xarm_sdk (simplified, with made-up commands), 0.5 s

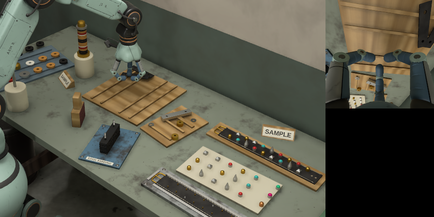R 472 -139 86, 0 0 -100, 92 -40 0, 20, tips 0 -19 132, 16 9 132, -16 9 132. Base. Camera -756 -1235 1133, 65 49 -58, 62 -78 2
arm.set_servo_cartesian([472.3, -139.4, 86.0, -179.8, 0.2, 66.3])
arm.set_gripper_position(122)
arm.move_thumb(0.0, -18.7, 132.2)
arm.move_index(15.6, 8.9, 132.0)
arm.move_middle(-15.6, 8.7, 132.0)
base.move(0.0, 0.0, 0.0)

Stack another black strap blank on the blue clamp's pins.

arm.set_servo_cartesian([505.9, -117.2, 80.5, -180.2, 0.6, 78.2])
arm.set_gripper_position(247)
arm.move_thumb(0.0, -28.7, 132.3)
arm.move_index(24.8, 14.0, 132.1)
arm.move_middle(-24.8, 13.9, 132.2)
base.move(0.0, 0.1, 0.0)
